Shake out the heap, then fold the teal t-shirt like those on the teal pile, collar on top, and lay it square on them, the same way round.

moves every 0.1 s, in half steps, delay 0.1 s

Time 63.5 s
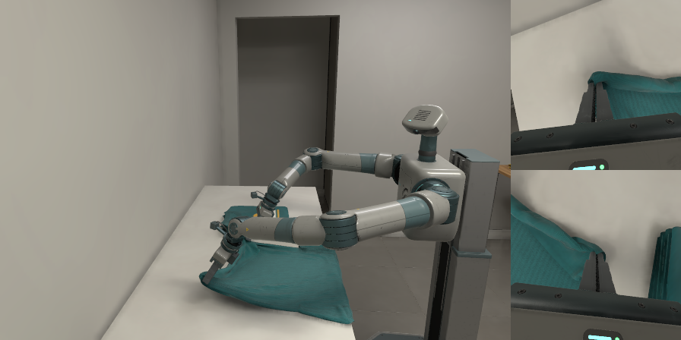C515 R490691639450587497494500600002e576613706 L454688548450585517533500595004e558612492

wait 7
R499504503 L498504501
R497514502501500497500e498508494 L495512503e490508521
R492524503498500494500 L491524504499500498500
R488532503499500491500 L486532504
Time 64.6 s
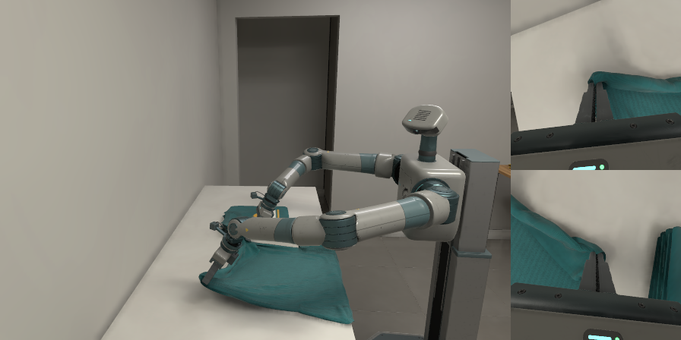C515 R490692639451587497494500600002e576613705 L453688548451585517533500595004e558613493

R486536504501502490500 L483536504498498497500
R483538504502502492500 L483536504
R488532503500500493500 L486530504499498498500
R492524503501500494518 L489524502499500498500
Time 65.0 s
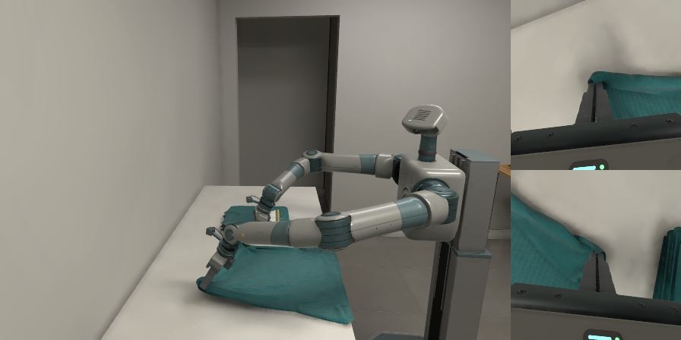C515 R488698639455590498495500600002e574616702 L450694549452586517532500595004e556616497

R495512503
hold
hold
R503498501500500500515 L503498501
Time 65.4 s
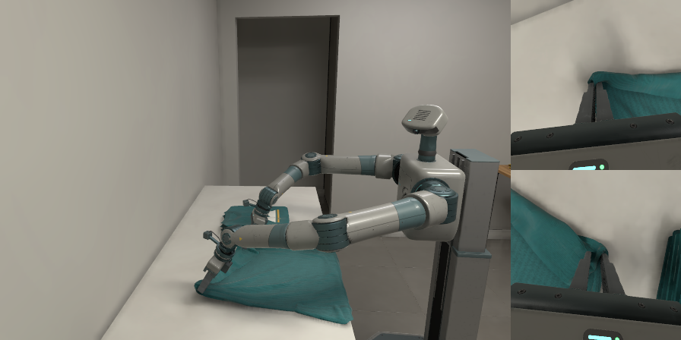C515 R486701640458591498495500600020e573618700 L449698549453587516532500595004e555618500

hold
R503496501
R507486500500502496500
R512472500500502493505
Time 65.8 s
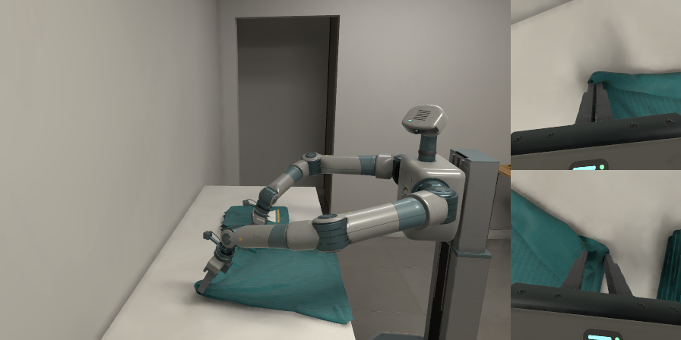C515 R486701640458591498495500600035e573618699 L449698549453587516532500595004e555618500

R521456499500506486500
R527444497500508481500
R528444492499512477500
R530448488498514475500
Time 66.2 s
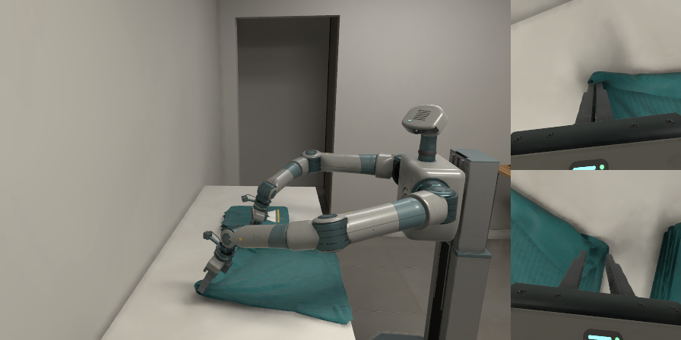C515 R489695639465594499498500600040e573614698 L449698549453587516532500595004e555618500

R529456482498516475500
R530460476498516475504
R528468470498518475500
R526474467498516475500
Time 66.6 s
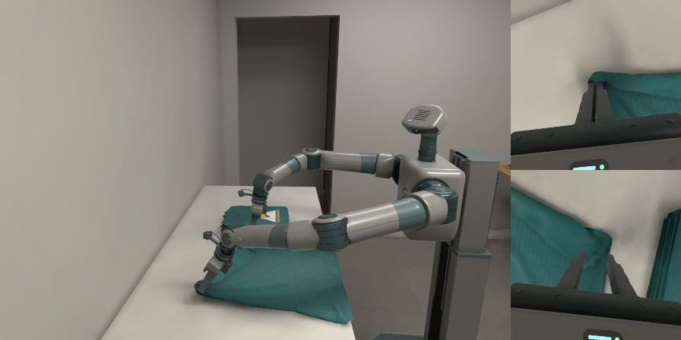C515 R493688636479598501507501600044e571610693 L449698549453587516532500595004e555618500

R523482469499514479500
R517488475499510484500
R512494485
hold
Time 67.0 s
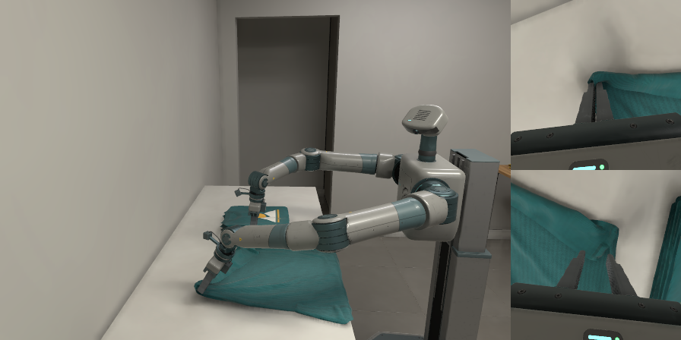C515 R496685631490599501514500599044e569609686 L449698549453587516532500595004e555618500

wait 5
R502498503
hold
hold
R505504504501506497500
R510512505500512496500
